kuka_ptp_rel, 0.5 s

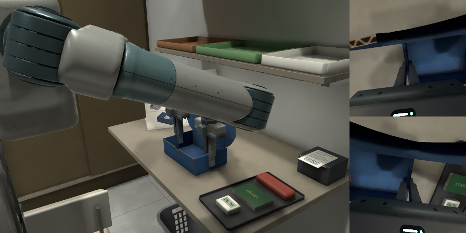R joints 68 12 -94 85 68 -81 72, 582 11 40, 0 -1 -100, 5 -100 1, 9. L joints 79 41 -110 100 75 -64 68, 574 236 44, 1 -1 -100, 5 -100 1, 8. Torso joints 909. Base. Camera 41 -753 581, 43 83 -35, 88 -48 -5

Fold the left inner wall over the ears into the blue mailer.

R: PTP_REL {A1 -1.55, A2 -0.86, A3 -0.46, A4 -3.25, A5 -0.80, A6 1.62, A7 -1.84}
R: GRIP(0.3)
L: PTP_REL {A1 -1.80, A2 -1.39, A3 -1.32, A4 -3.63, A5 -0.30, A6 2.67, A7 -1.40}
L: GRIP(0.0)
SET_torso({t1 -1.3})
